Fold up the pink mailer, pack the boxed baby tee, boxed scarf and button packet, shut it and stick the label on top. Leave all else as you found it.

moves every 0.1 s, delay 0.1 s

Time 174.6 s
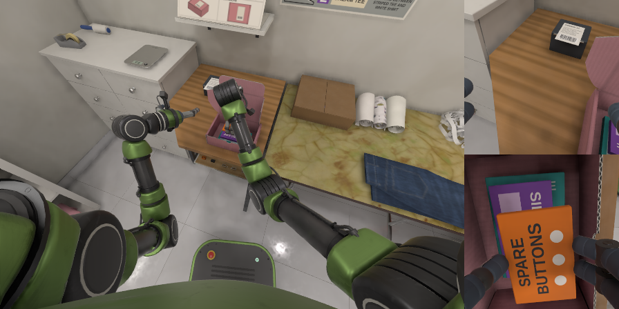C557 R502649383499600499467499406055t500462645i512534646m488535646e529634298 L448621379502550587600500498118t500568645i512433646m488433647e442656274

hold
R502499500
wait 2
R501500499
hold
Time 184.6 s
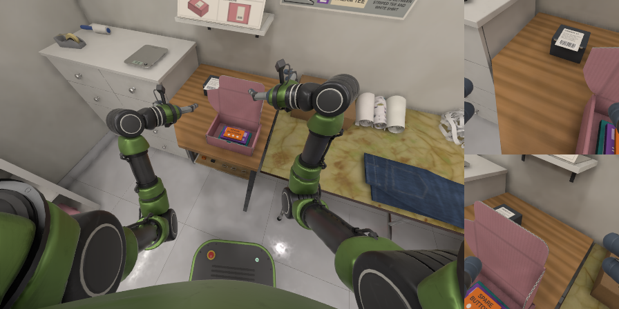C557 R531589373486539591594477525106t500438645i512561646m488561646e556642294 L448616379501550587600500498118t500568645i512433646m488433647e440655278

R519510493487510518500
R521512494488510517500
R516510496491507512500
hold
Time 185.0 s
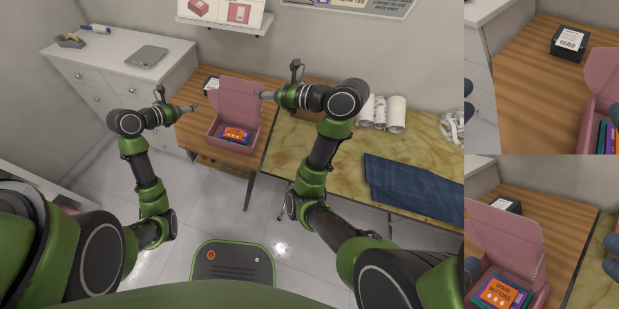C557 R538593371487549586599498516106t500438645i512561646m488561646e560644292 L448616379501550587600500498118t500568645i512433646m488433647e440655278

hold
hold
hold
B501503498
B505512491
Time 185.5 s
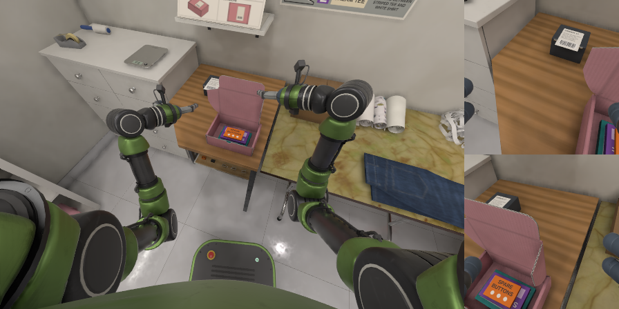C557 R538593371487550586599500515106t500438645i512561646m488561646e560644292 L448615379501550587600500499118t500568645i512433646m488433647e440655278

B511525481
R497500500 B517538472
B521548465
B524554460
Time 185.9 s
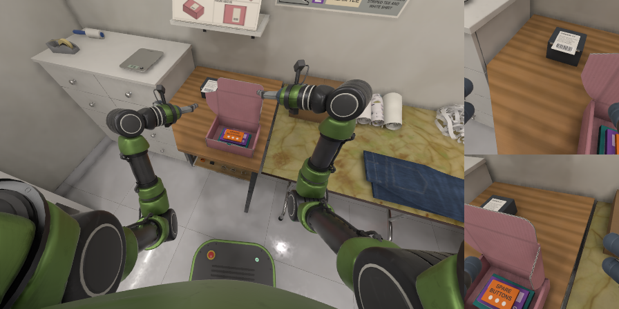C557 R538593372487550586599501515106t500438645i512561646m488561646e557644293 L447615379501550587600500499118t500568645i512433646m488433647e437655281

R499499499 B526557457
B526557457
B524554459
B521547465
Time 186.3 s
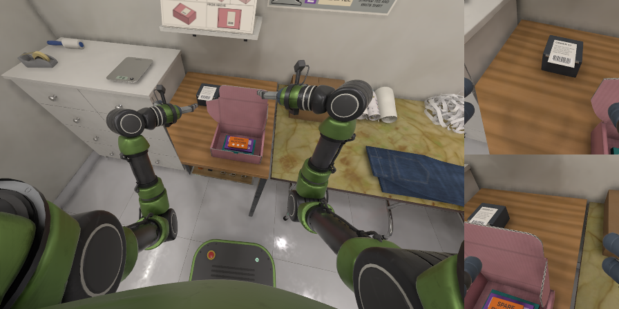C557 R538593371487550586599500515106t500438645i512561646m488561646e559644292 L448616379501550587600500499118t500568645i512433646m488433647e439655281

B517537472
B511526481
B505513490
hold
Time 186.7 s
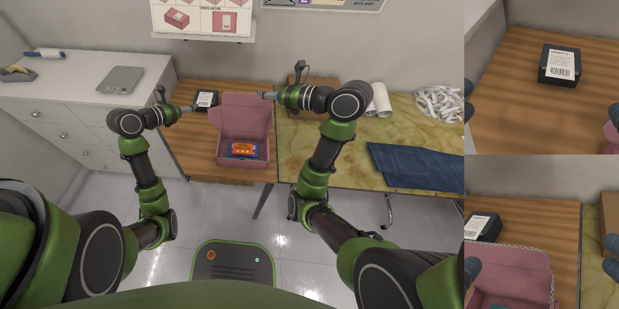C557 R539593371487550585599500515106t500438645i512561646m488561646e562644291 L449616379501550587600500498118t500568645i512433646m488433647e442655278

hold
hold
L499500500
hold
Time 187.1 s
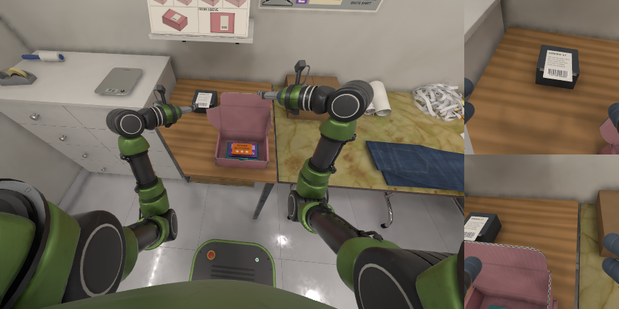C557 R538593371487550586599500515106t500438645i512561646m488561646e560644292 L448615379501550587600500499118t500568645i512433646m488433647e440655279

hold
hold
hold
hold
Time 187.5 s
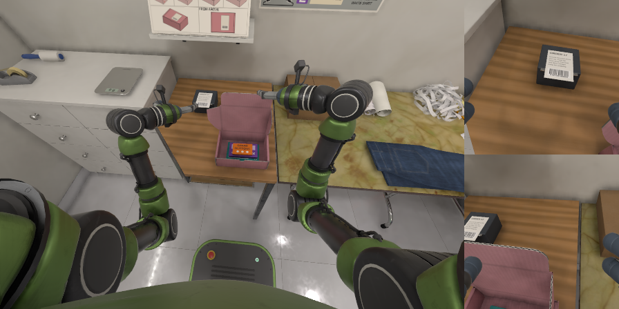C557 R538593371487550586599500515106t500438645i512561646m488561646e560644292 L448615379501550587600500498118t500568645i512433646m488433647e440655278

hold
R492517486502496495500 L501509500493502497500t500497500i500503500m500503500
R484534475504493489500 L503518501485504494500t500488500i500511500m500511500
R476545471505489484500 L504525502480506492500t500487500i500512500m500512500
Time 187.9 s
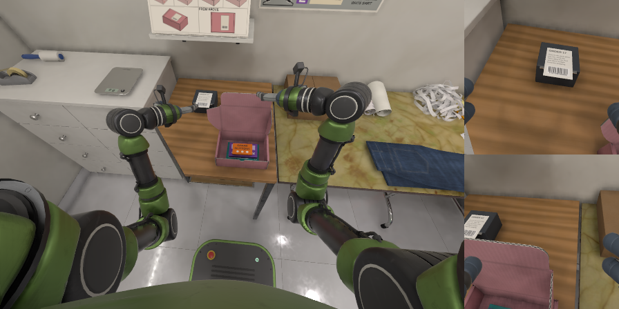C557 R536598368487549586598495518106t500438645i512561646m488561646e559647286 L449618379504555583600497497111t500565645i512437647m488437647e440655280

R473544476506487482500 L504528502478506492500t500488500i500512500m500512500
R474538483506486481500 L504529502477506492500t500496500i500501500m500501500
R476535486505486480500 L504529502477506492500t500491501i500507501m500507501
R481532485505486480500 L505529502477506492500t500496500i500504500m500504500
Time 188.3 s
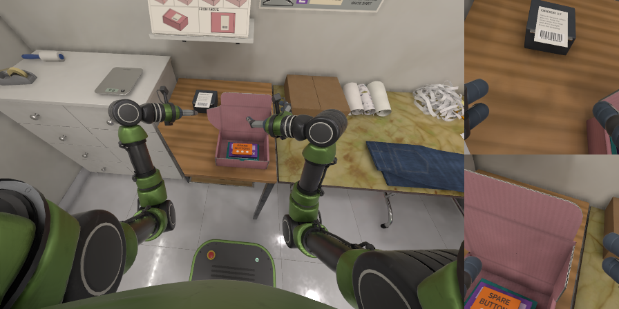C557 R528611361484546587591473531106t500438645i512561646m488561646e555654273 L450628380516574565599486492091t500553646i512446647m488445647e438652287

R485533483504486480500 L505529502477506491500t500496500
R489536482504486480500 L505529503477506491500i500503500m500504500
R492540485504486480500 L504529503477506491500t500488499i500508500m500508500
R493545498504486480500 L504529503478506492500t500499500i500502500m500502500
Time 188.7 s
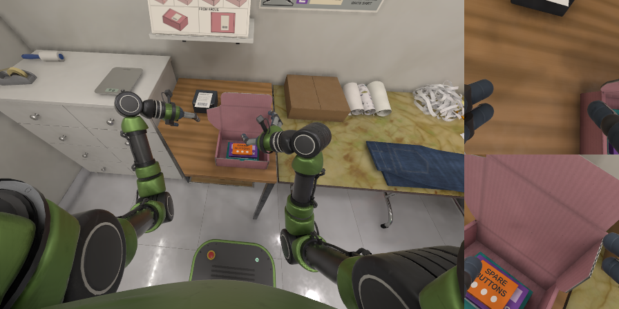C557 R523623356481546587576451543106t500438645i512561646m488561646e554657262 L452639380528586542596473490079t500548646i512452647m488452647e436649293

R493549512503486481500 L505529503478506492500t500501500
R492552528502489485500 L506528507478506492500
R491551536501493490500 L507527513478507491500t500503500
R493547534 L510521530480507489500
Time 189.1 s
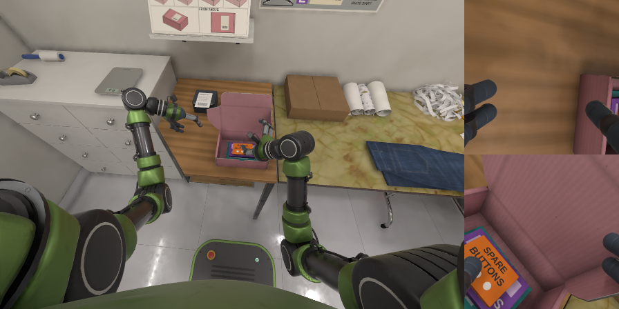C557 R520640363478547585559437550106t500438645i512561646m488561646e553658259 L454649382539591517592462492079t500548646i512453647m488453647e434644300

R495539526 L512514545483507488500
R498528515 L511506540489505491500
R500518506 L507501523495502495500
R501511500
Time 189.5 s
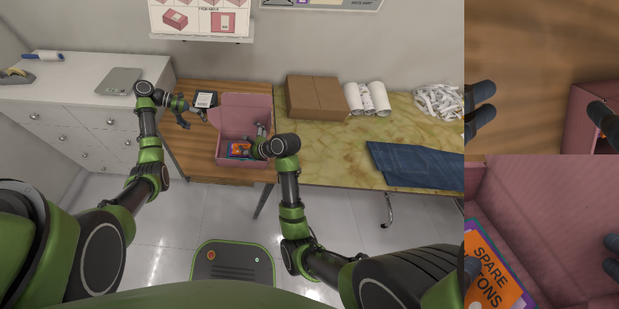C557 R519651370477547585557436551105t500439646i512561646m488561646e553658258 L458653394550587499586450493079t500549646i512453647m488453647e433633313

R501510498
R501512499
R502513499t500495499
R502512500t500492499
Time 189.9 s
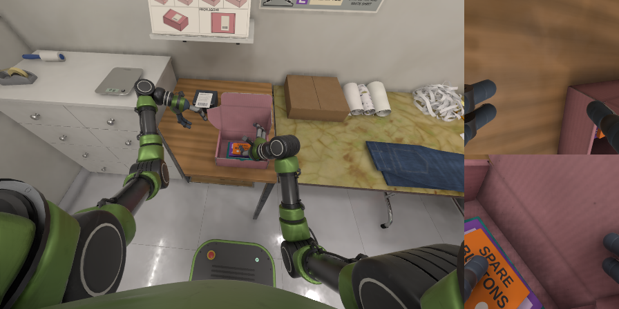C557 R518653370476547585558437551100t500444646i512561646m488561646e554658258 L458652395550587500586450493079t500549646i512453647m488453647e433633314

Rt500490498
R503510501t500487498
Rt500485498
Rt500483497
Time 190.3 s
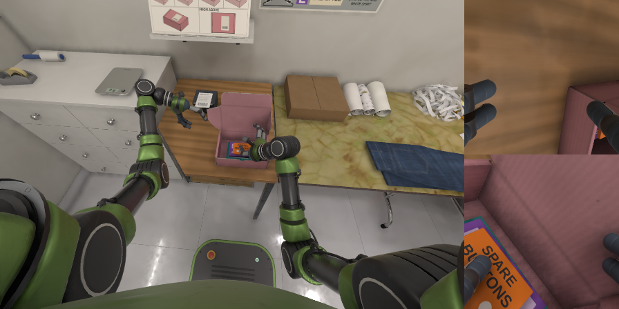C557 R518653370476547585559438551098t500446646i512561646m488561646e554658258 L458653395550587500586450493079t500549646i512453647m488453647e433633315

Rt500482497
Rt500481496
Rt500480495
Rt500479495
Rt500478494 L500500500
Rt500477494
Rt500477494
Rt500476493
Rt500475493
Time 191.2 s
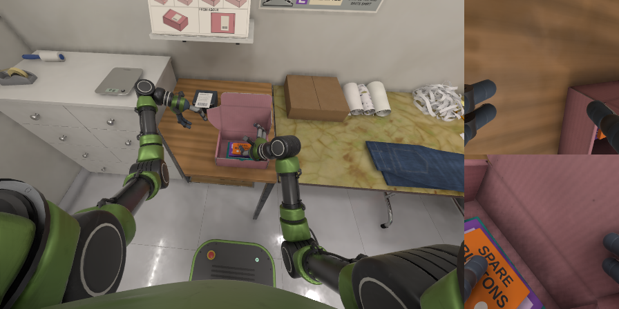C557 R519653371476546585559438551102t500442646i512561646m488561646e554658258 L458653395550587500586450493079t500549646i512453647m488453647e432633314

Rt500475492
Rt500474492 L507499500
Rt500474491 L521499499
Rt500473491 L529498493
L526496482502499501500
Rt500472490 L517494471506496502500
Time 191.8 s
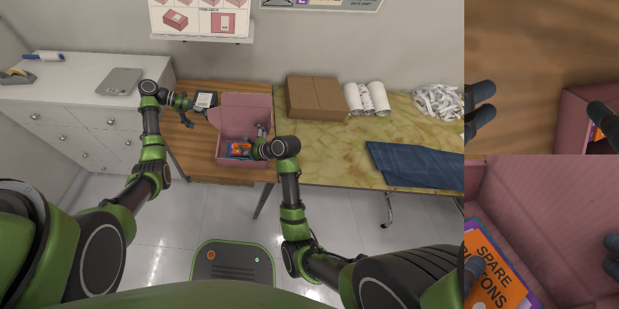C557 R519653371476546585559437550103t500441646i512561646m488561646e554658258 L464652394550587500587450493079t500549646i512453647m488453647e436636312

L510493463511494503500
Rt500471490 L511492461515492504500
L518491463517492505500
L524490471518492506500
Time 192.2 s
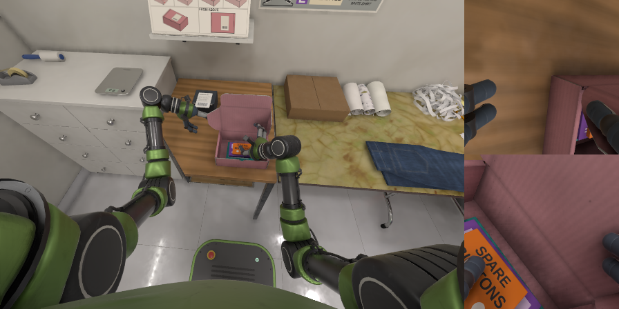C557 R519652371476546586560437550103t500441646i512560646m488561646e554658258 L468650383546588515589455494078t500547646i512453647m488453647e440647297

Rt500470489 L528491482517494507500t500503500
Ri500502500 L528492494516494507500
L527493504516495507500t500505500
Rt500470488 L526494510516495507500
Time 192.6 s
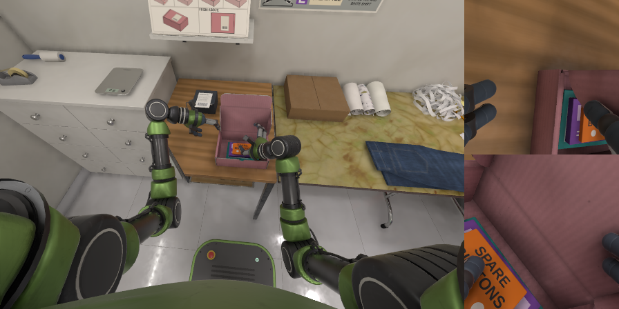C557 R519652371476546586560437550104t500440646i512561647m488561646e554658258 L476647378536586535593464494076t500546646i512453647m488453647e445653287

L524495515517495508500t500506500
Rt500469488 L520497515514496507500t500507499
hold
L506499506505499502500t500505499
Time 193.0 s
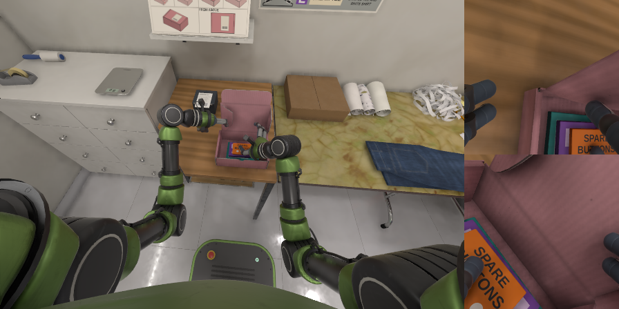C557 R519652371476546586560437550105t500439646i512561647m488561646e554658258 L483645382527581552596473493080t500549645i512453647m488453647e448654284

hold
Lt500502500
Lt500501500
Lt500500501
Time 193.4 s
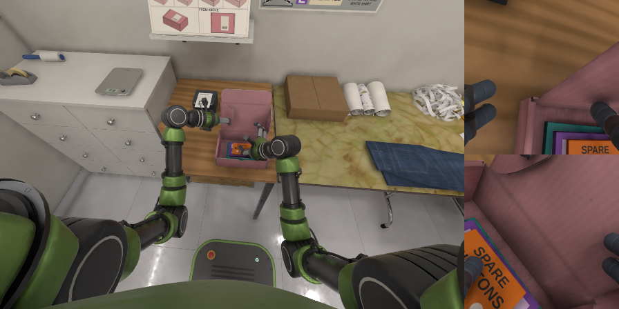C557 R519652371476546586560437550105t500439646i512561647m488561646e554658258 L484645383526580554596474493083t500552645i512453647m488453647e448654284

hold
Rt500469488 L499501498t500499501
L496502481499500501500
L492501461497500501500t500498500
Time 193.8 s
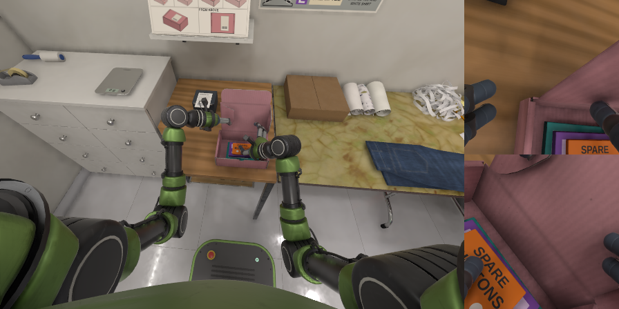C557 R519652371476546586560437550105t500439646i512561647m488561646e554658258 L484645382526580554596474493082t500551646i512453647m488453647e448654282

L491490451494501499500
L492474454492503496500t500498500
L495456471489504493500
L498443488487505490500
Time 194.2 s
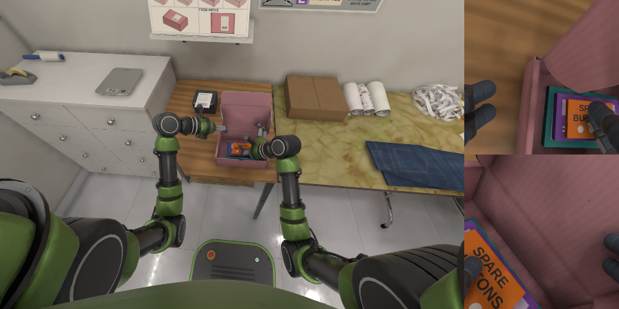C557 R519652371476546586560437550106t500439646i512561647m488561646e554658259 L482639367530583547595470492080t500549646i512453647m488453647e447656279

L501436502485505489500
Rt500469487 L504434509485505488500
L509437518485506489500
L515441526485507490500
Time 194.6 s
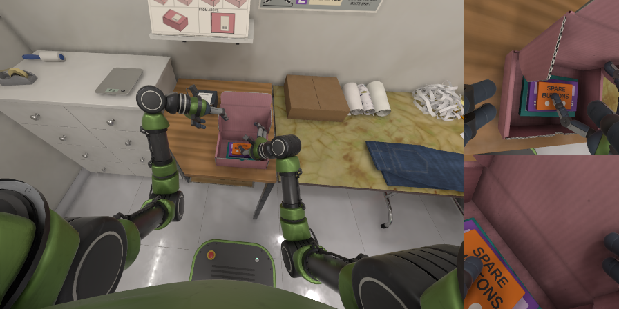C557 R519652371476546586560437550106t500438646i512561647m488561646e554658258 L483617368543585531590457493080t500549646i512453647m488453647e445646300

L522447535485508491500
L528453540486508492500
L534461542487507493500
L540468543489506494500
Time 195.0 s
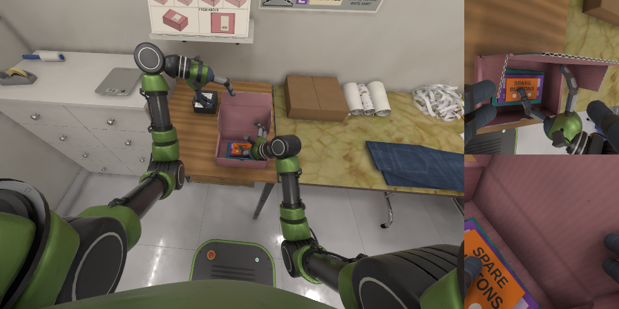C557 R519652371476546586560437550106t500438646i512561647m488561646e554658258 L492601380553584512585447494080t500549646i512453647m488453647e447629320

L548477538491505495500
L555485532493505496500
Rt500469487 L561494520495504497500
L564501510496503498500
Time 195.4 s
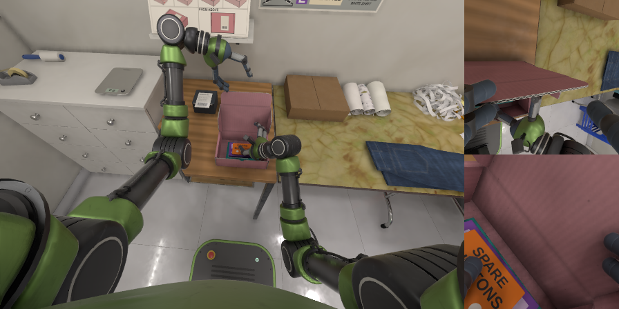C557 R519652371476546586560437550106t500438646i512561647m488561646e554658258 L507595391557582500582443494080t500549646i512453647m488452647e453619328

L562508502497502498500
L557514499498501499500
L547521496
L536525494
